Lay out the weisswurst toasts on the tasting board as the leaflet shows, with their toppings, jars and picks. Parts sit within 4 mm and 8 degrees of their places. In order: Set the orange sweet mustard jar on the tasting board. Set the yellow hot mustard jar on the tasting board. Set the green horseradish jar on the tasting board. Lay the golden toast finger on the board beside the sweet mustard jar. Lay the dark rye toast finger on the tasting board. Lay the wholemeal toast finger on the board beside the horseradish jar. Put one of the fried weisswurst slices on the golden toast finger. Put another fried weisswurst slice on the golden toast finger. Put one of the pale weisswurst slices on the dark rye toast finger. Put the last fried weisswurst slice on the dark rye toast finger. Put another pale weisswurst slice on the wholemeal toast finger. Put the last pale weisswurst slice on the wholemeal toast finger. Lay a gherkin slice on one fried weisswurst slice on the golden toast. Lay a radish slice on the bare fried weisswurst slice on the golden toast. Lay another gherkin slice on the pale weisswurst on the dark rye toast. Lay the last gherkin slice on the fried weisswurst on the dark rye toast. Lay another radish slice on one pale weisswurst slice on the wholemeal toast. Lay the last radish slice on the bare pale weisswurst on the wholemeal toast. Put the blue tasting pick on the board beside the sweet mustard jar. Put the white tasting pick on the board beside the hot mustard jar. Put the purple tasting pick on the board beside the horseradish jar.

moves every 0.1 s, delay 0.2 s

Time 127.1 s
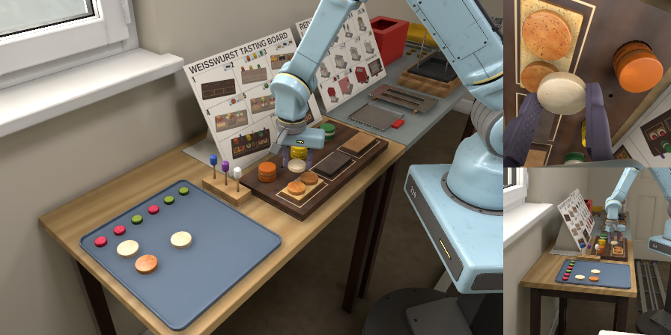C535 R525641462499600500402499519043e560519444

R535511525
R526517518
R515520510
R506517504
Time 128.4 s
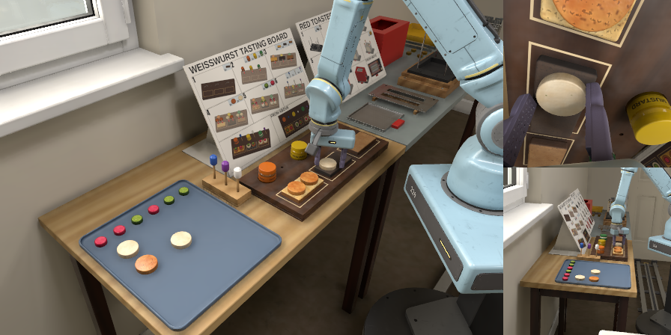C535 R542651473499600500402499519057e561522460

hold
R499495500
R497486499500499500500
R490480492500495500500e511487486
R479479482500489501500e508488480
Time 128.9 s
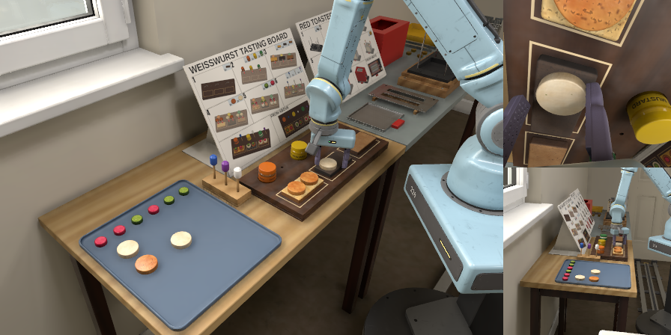C535 R541650473499600500402499519057e563520458

R470483474500484501500e500493476
R465490468500480501500e493499476
R463496466500479501500e488504478
R461499464501479501500e486507479
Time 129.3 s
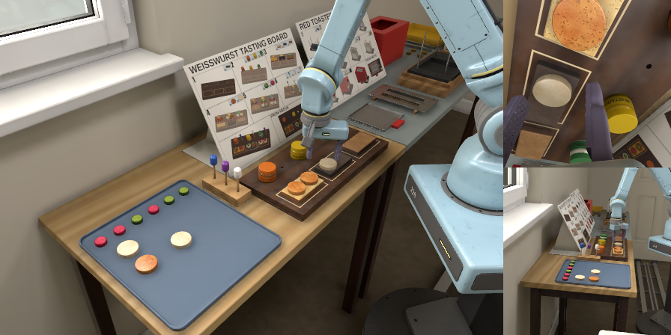C535 R531641465498600500400498501057e563517448

R461500464501479501500e485510480
R461502464500480501500
R461503464500480501500
R461503464501480501500
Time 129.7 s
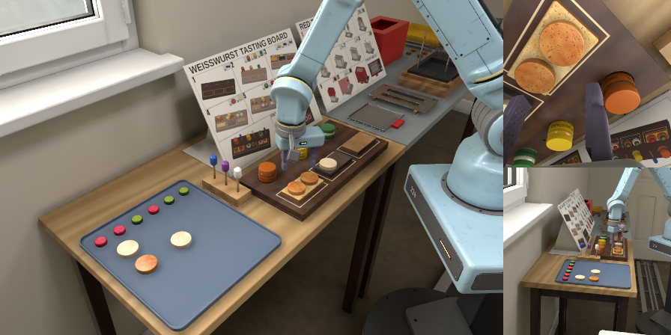C535 R514641450497600500405497469057e557521440

R460503464501480501500
R461504464500480501500
R461504465500480501500
R461504464501481501500
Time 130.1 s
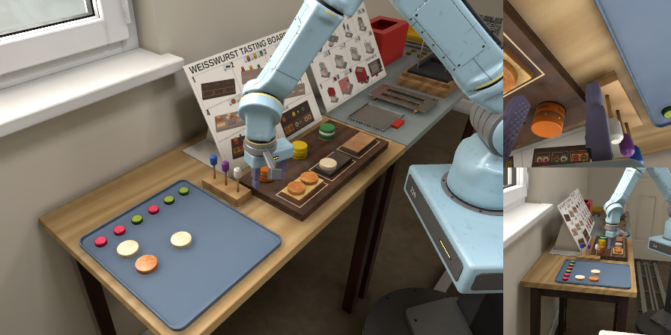C535 R497642434496600500418497442057e549528432

R460504463501480502500
R461504464501480502500
R461505465501480501500
R461505464501480501500
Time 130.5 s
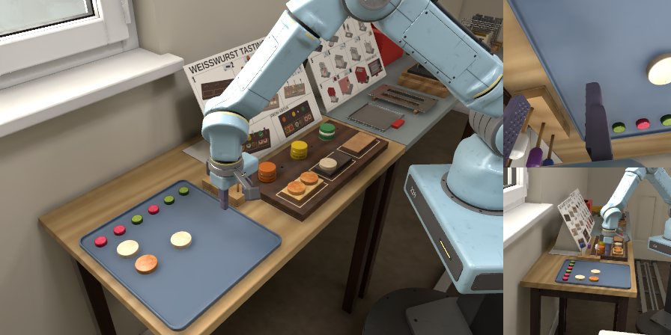C535 R480644418495600500439497420057e541539425

R461506465501480501500
R462506465501479501500
R465507468501481501500
R468508471501483502500
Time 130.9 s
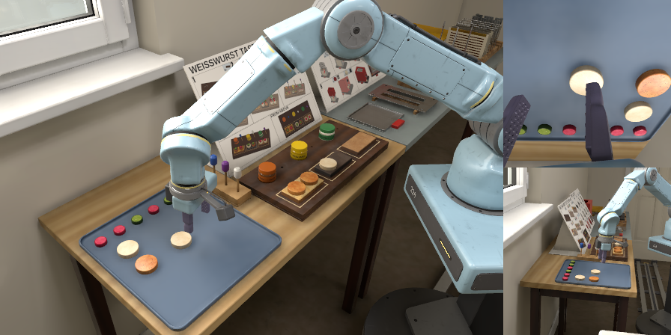C535 R463646403494600500466498406057e533554418

R472509475501484502500
R478511480500487501500
R483513486500491501500
R490510492500495501500
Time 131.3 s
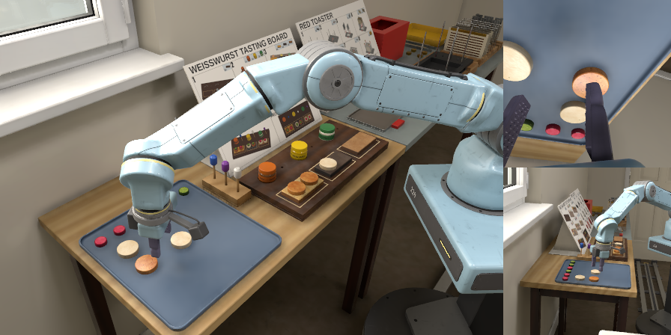C535 R450649391493600501491500400057e527573411

hold
hold
hold
hold
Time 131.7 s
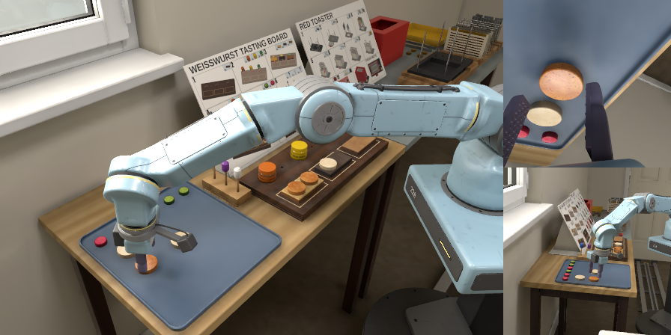C535 R446652388492600500498500400057e526580409

R498506501500500500496
R496512501
R497514502
R499510502
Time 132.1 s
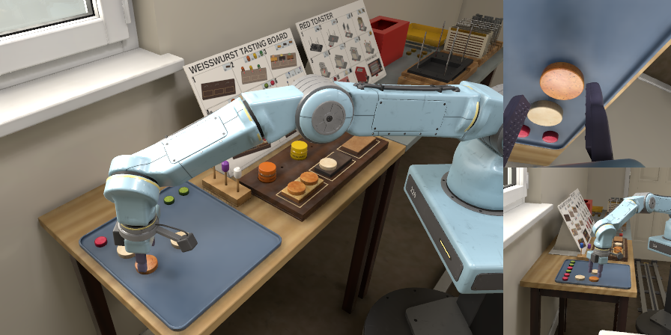C535 R446654389492600500498500400053e526583409

R500505502
hold
R500500500
hold
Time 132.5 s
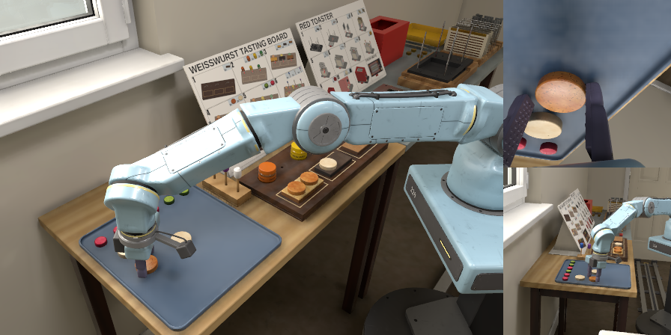C535 R445658389492600500498500400053e525585410

R500501500500500500492
hold
R500500500
hold
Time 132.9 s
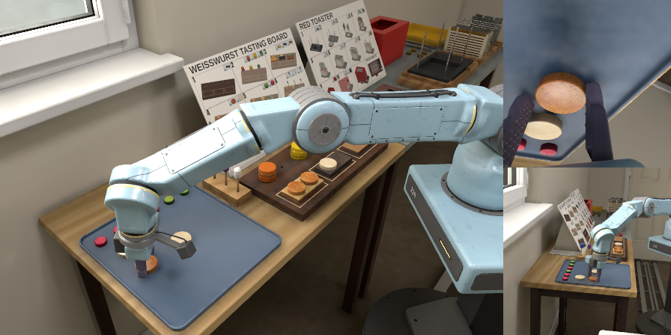C535 R445658389492600500498500400045e525585410

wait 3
R500500500500500500497
R501494501
R503484502500501500500
R509477508500504500500
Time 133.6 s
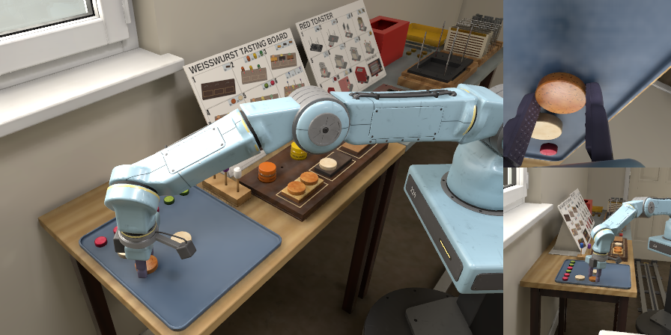C535 R446658389492600500498500400043e526584410

R517476515500508499500
R523477520500510499500
R528481525500512499500
R533485530500514499500
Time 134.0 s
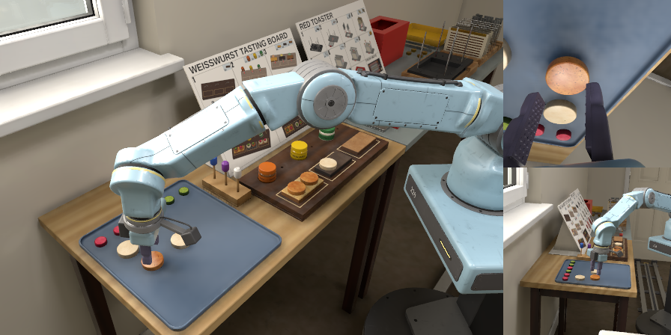C535 R451648394492600501489500401042e529565414

R537487534500515499500e519452522
R539489536500516499500
R541491538500517499500
R542493537500516499500
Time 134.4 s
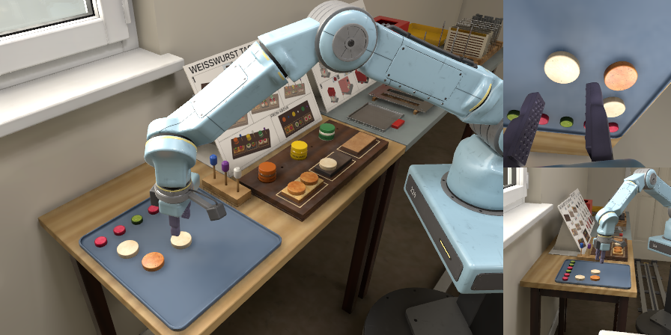C535 R465642407493600502469499405042e537545423

R541493537500516499500
R541494537500516499500
R541495538500516499500
R540496537500516500500
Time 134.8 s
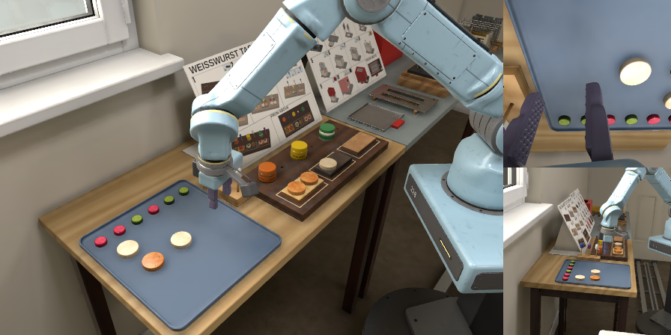C535 R483639423494600503446499416042e546531429

R541495538500517500500
R541495536500516499500
R540496537500516499500
R540496537501516499500
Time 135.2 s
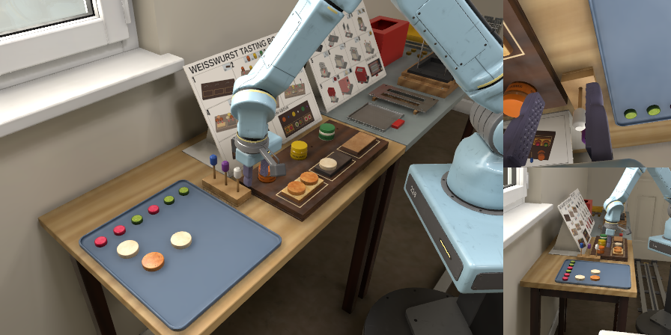C535 R501637439495600503427499431042e556521436

R541496538501517500500
R542497537500517500500
R542498538500518500500
R540498536501518499500
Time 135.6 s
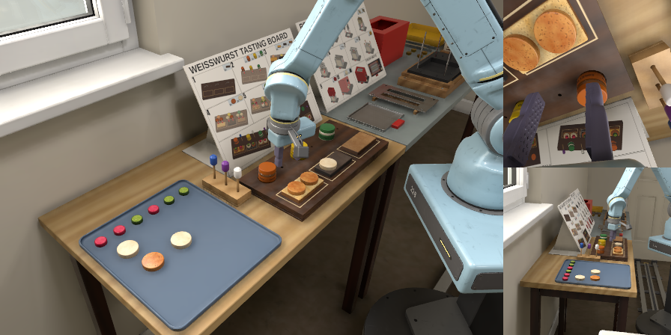C535 R519636455496600505413499451042e564515442

R539500535501518499500
R539503535501519500500
R535509532501518500500
R531516528501517500500
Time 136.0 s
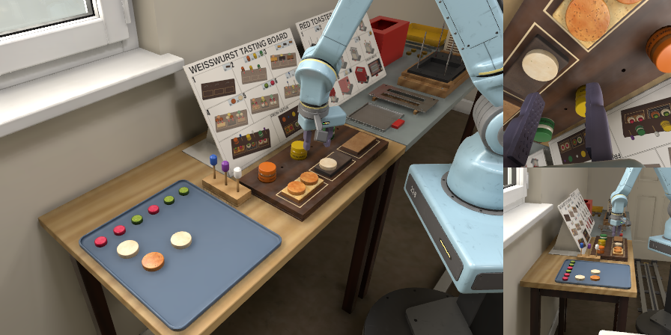C535 R537635471498600506403500477042e571512449

R523524521500514500500
R515529513500509500500
R506527506
R502519501501501500500
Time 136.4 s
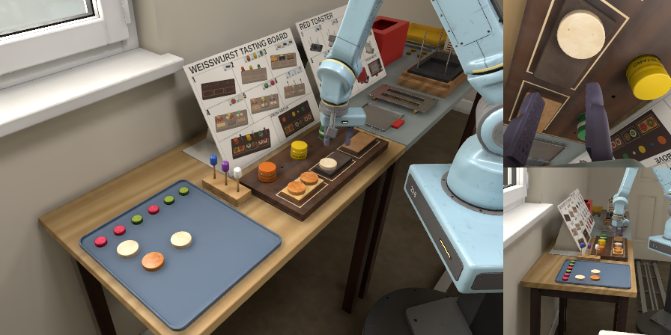C535 R549644482499600507400499500042e568517460

R501511500
R500504500500500500500
hold
hold
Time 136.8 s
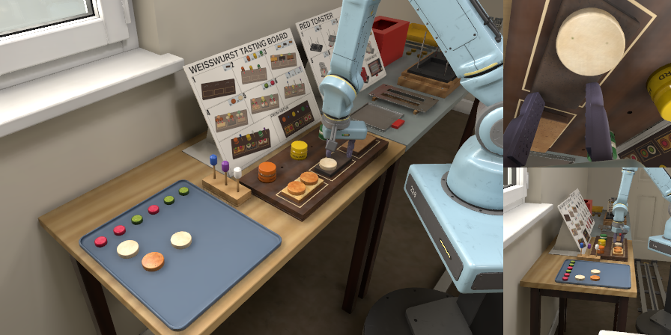C535 R550651482499600508400499502042e564521463

R500498499500500500515
R500489499
R499480497
R492475492500502500500
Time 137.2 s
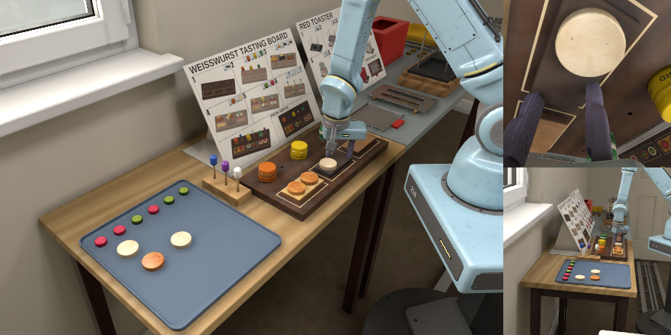C535 R550650482499600507400499502051e565519462

R482475486499503500500
R470481477499505501500e503492474
R462489471499507501500
R459496469498507501500
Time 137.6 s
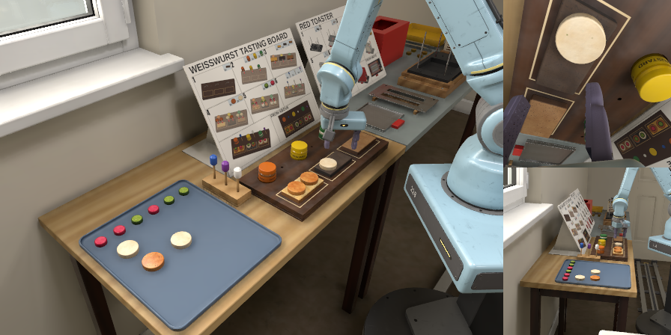C535 R545640478499600507400499505057e569513452

R457499467498507501500
R458502468498507501500
R458503468498506501500
R458503468498506501500
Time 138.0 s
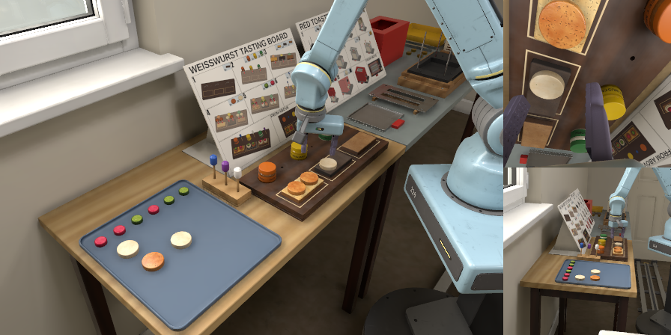C535 R527638464499600505401498516057e562517440

R459504468499507501500
R459505468499507501500
R459505468498506501500
R458505467498506501500
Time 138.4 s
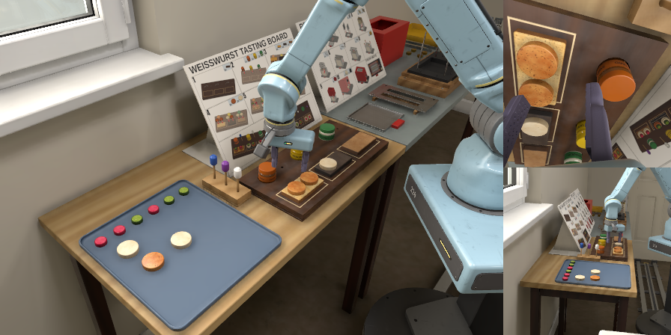C535 R509639450498600503404497526057e553523430

R458505468499506501500
R458505468499506501500
R459505468498506501500
R458505468498506501500
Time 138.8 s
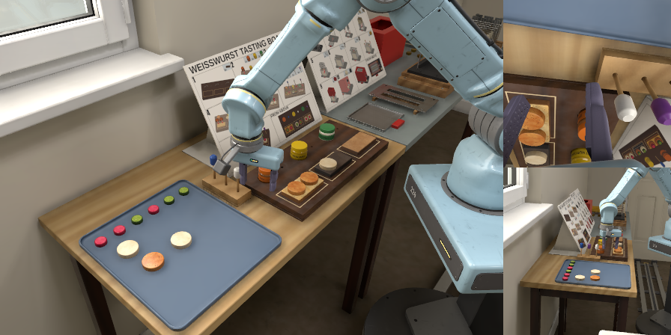C535 R490641436497600501406497535057e546533420

R458506468498506501500
R459506469498507501500
R459507468498507501500
R458507468499507501500
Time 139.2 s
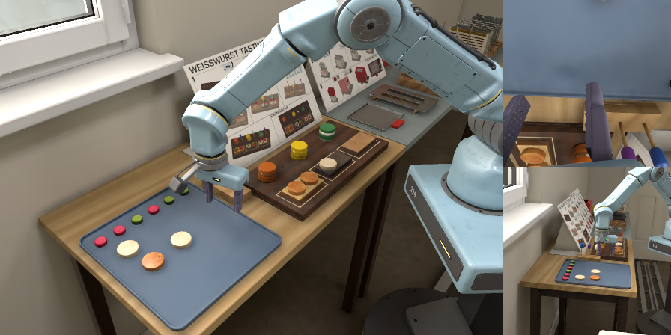C535 R472644422497600498410498544057e538546413

R459508469499506500500
R463509473498506500500
R469509478498505501500
R473510480499505501500
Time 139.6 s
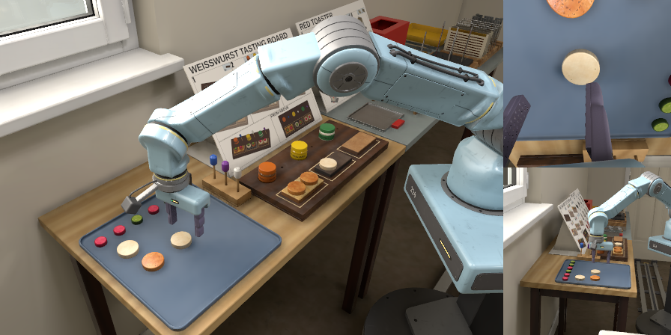C535 R455647409497600496415499553057e530565408

R478512484499504501500
R485513490
R492508496
hold
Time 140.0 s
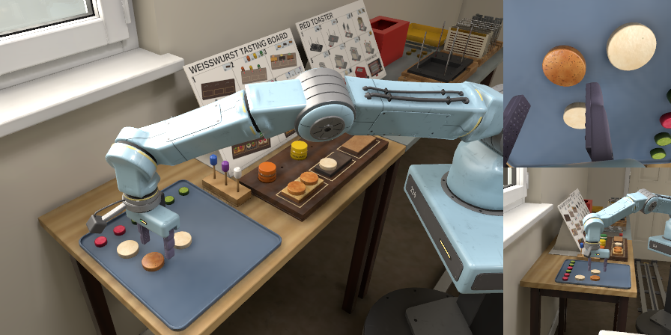C535 R444651401496600495419500559057e526583409

hold
hold
R501506501500500500496
R502512501
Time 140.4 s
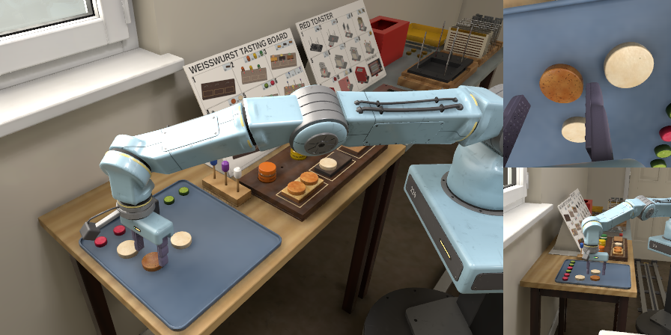C535 R443653400495600495419499559057e525585409

R502514500
R501511499
R501506499
hold
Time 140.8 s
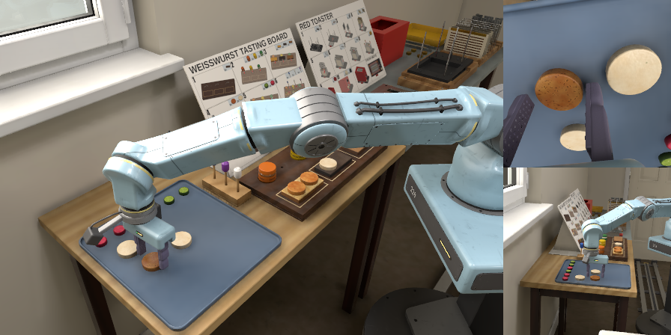C535 R444657400495600495419499559053e525587409

hold
hold
R500500500500500500493
hold
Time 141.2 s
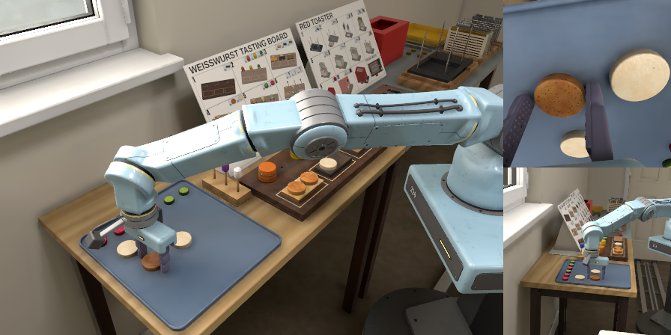C535 R444658400495600495419499559053e525587409

hold
hold
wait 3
R500500500500500500497
hold
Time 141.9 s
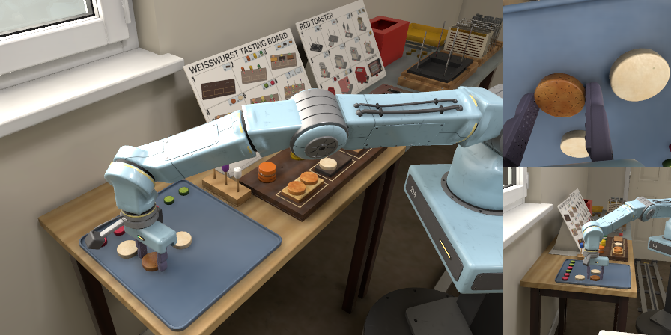C535 R444658400495600495419499559046e525587409

hold
hold
hold
hold
hold
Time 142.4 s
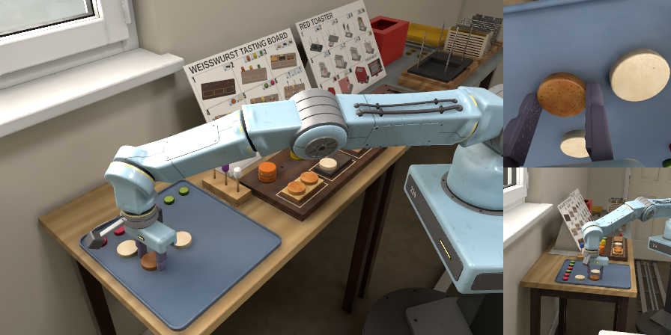C535 R444658400495600495419499559043e525587409

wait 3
R499498500
R499496500
R500495500
R500496500
hold
